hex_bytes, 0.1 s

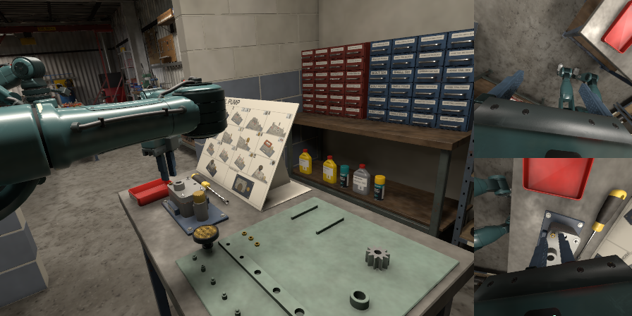R -224 278 724, 0 100 0, 47 0 88, 22. L -586 162 814, 0 100 0, 82 0 -58, 110. Base. Camera 376, -3 33 94, 99 10 0

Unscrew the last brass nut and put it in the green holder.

80380080F800800800CCD800800800800800800000800800800
